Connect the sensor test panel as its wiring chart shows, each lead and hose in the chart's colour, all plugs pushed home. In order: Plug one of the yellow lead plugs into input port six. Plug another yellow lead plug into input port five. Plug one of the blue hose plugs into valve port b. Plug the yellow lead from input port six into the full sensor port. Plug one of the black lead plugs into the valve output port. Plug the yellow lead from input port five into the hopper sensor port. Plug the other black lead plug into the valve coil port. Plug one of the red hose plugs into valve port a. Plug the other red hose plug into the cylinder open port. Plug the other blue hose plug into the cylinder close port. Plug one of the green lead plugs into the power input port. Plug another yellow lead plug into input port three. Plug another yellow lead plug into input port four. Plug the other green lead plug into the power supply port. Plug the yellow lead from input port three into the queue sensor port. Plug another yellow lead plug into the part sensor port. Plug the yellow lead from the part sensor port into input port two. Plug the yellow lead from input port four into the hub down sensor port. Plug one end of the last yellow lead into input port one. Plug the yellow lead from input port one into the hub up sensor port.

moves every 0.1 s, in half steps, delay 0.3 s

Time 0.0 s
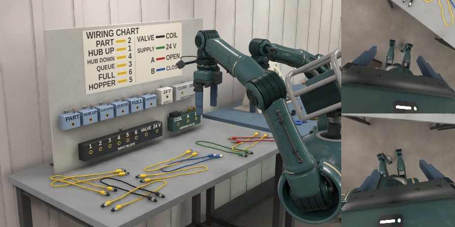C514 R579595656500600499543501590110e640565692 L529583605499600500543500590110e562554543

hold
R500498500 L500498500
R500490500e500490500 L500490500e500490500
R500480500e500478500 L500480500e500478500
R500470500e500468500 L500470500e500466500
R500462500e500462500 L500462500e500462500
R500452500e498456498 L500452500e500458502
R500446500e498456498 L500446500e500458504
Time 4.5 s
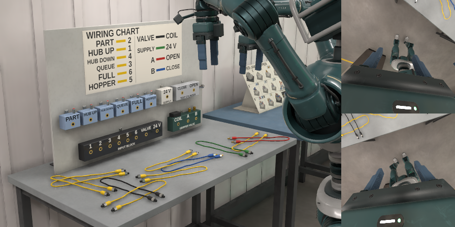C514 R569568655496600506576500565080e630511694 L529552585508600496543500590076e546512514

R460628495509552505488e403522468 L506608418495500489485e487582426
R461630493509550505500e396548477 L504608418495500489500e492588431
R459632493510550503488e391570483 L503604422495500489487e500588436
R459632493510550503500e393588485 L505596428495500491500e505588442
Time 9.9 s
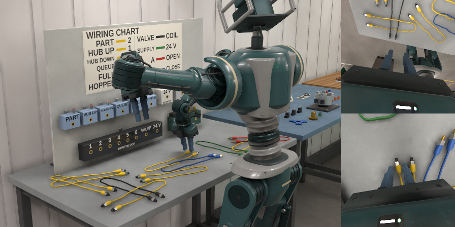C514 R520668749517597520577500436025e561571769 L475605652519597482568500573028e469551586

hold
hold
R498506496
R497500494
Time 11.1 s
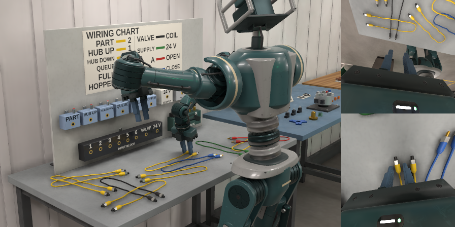C514 R519670748516597520577500437016e560572768 L475605652519597482568500573028e469551586

hold
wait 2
R500472502500490500500
R494440501500476500500
R474414495500454500500
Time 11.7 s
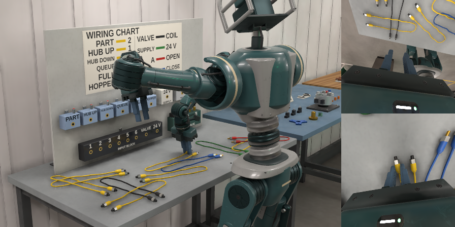C514 R519670748517597520577500437012e560572768 L475605652519597482568500573028e469551586

R451410486500434500500
R426430477500418500500
R409462471500412498500
R399484470500412500500
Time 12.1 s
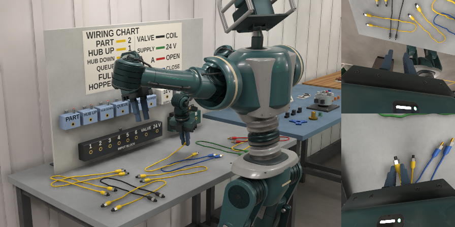C514 R514655747509597524593501464012e561561768 L475605652519597482568500573028e469551586

R397492470500412500500
R400498474500416502500
R404504480500422502500
R414516498500436502500
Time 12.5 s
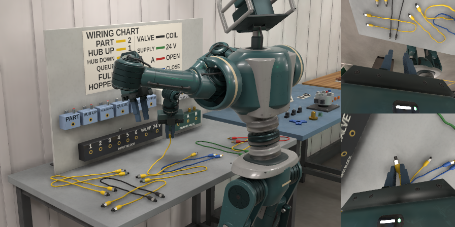C514 R494649741494597525597499526012e553561761 L475605652519597482568500573028e469551586

R426526515502452502500
R442530527502468502500
R458528529500480502500
R478518519500490500500
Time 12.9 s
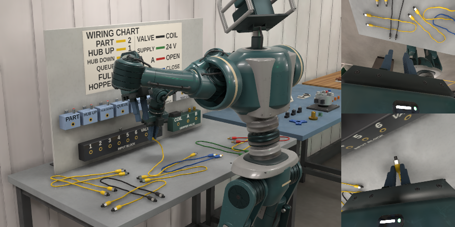C514 R475652741483597519574500567012e548568754 L475605652519597482568500573028e469551586

hold
hold
hold
hold
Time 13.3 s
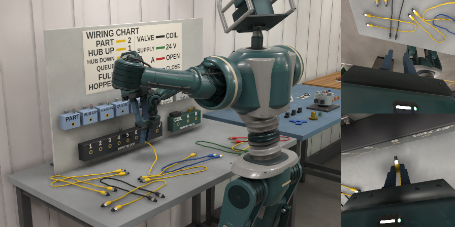C514 R470656745481597518567500574012e546573752 L475605652519597482568500573028e469551586

hold
hold
R489496523
R479494542
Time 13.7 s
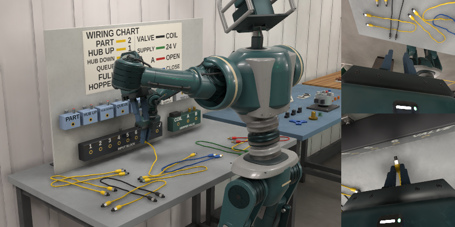C514 R470656745481597518567500574012e547573752 L475605652519597482568500573028e469551586

R482496536
R488498515
R491498507
R491500507
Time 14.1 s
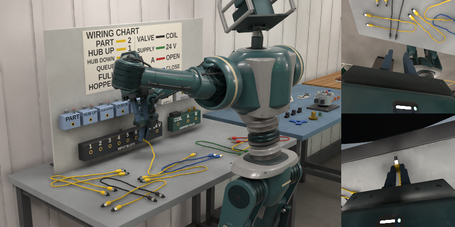C514 R467655751481597517568500574012e546575751 L475605652519597482568500573028e469551586

hold
hold
R497500506
hold
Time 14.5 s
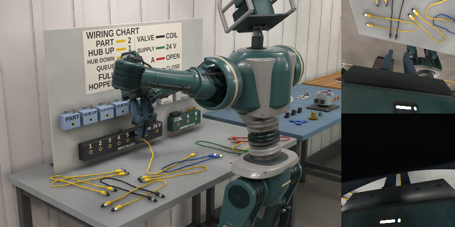C514 R466655751482597517567500574012e545576749 L475605651519597482568500573028e469551586

hold
R493500509
R491500511
R486500514
R486500516
R486500514
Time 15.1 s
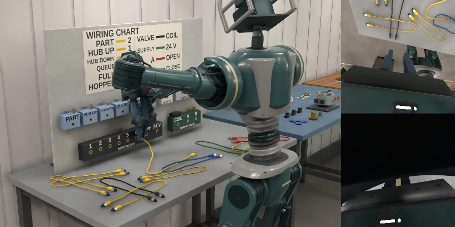C514 R466655752482597517567500574012e545576749 L475604651519597482568500573028e469551586

hold
R498500504
R504500498
hold
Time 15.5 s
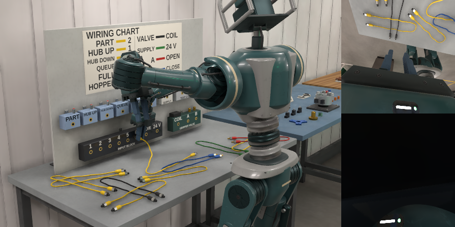C514 R465655752482597517568500574012e545577748 L475604651519597482568500573028e469551586

R504500497
hold
hold
R504500497500500500511
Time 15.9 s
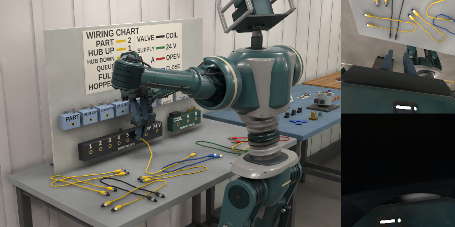C514 R465655753481596518567500574012e545576749 L475605652519597482568500573028e469551586

hold
hold
hold
R502496498 L498504504500496500500
R518478488497500496500 L483518520503480504500
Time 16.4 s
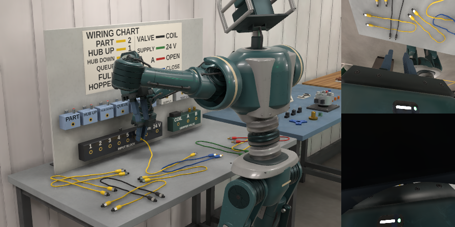C514 R465655752480596518567500574023e546576750 L475605652519597482568500573028e469551586

R537454480493502491504 L467536538507460511500e491508511
R569436482489502489500 L447558554510438517500e483524520
R598430490488500486500 L433572558511422524500
R618436506488500486500e575430581 L427580542509414527500
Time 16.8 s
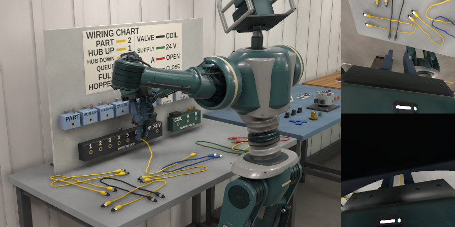C514 R468652750482597516567500574023e547572753 L473607654518597485560500580028e468551588

R627448519488500486500e585440577 L426578513505414529500e496528503
R632452526488502486500 L425578473500412530500
R632454526490502485500 L429576437496414530500
R632452526490500485500 L437568406493422525500
